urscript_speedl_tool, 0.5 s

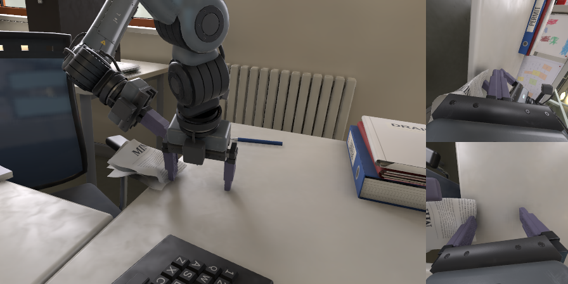R -3 273 527, 5 93 37, 98 2 -20, 94. L -70 226 607, 82 53 -21, 51 -85 -14, 0. Base. Camera 291, 3 36 93, 100 -7 0

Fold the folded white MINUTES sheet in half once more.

speedl(in_tool([0.003, -0.002, -0.004, -0.13, -0.01, -0.02]), a=5) # right
rq_move(0) # right
speedl(in_tool([0.000, 0.000, 0.000, 0.00, 0.00, 0.00]), a=5) # left
rq_move(255) # left
set_base([0.000, 0.000, 0.000])
